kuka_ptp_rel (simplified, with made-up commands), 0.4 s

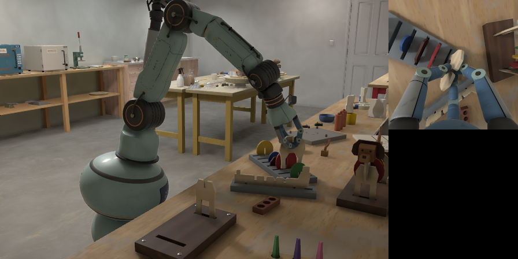R joints 26 9 109 38 39 18, 480 -150 121, 42 14 -90, 33 -94 0, 0, tips 0 -12 146, 5 4 145, -5 4 146. Torso joints 159. Base. Camera 254 -1340 452, -8 97 -23, 100 8 0

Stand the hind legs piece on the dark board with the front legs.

PTP_REL {A1 3.95, A2 -6.45, A3 -1.04, A4 -12.37, A5 3.67, A6 11.76}
GRIP(29.9)
